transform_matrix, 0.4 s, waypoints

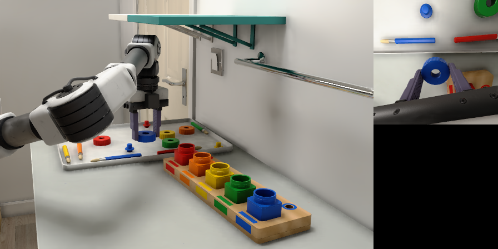R 648 17 87, -2 0 -100, 98 20 -1, 51. Base. Camera 355 -1025 402, 35 90 -26, 93 -36 1
matrix: -0.199 0.980 -0.015 0.648 0.980 0.199 0.002 0.017 0.005 -0.014 -1.000 0.087; gripper: 0.051
base: 0.000 0.000 0.000

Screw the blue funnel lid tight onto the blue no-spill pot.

matrix: -0.504 0.864 -0.015 0.649 0.864 0.504 -0.001 -0.152 0.007 -0.013 -1.000 0.094; gripper: 0.047
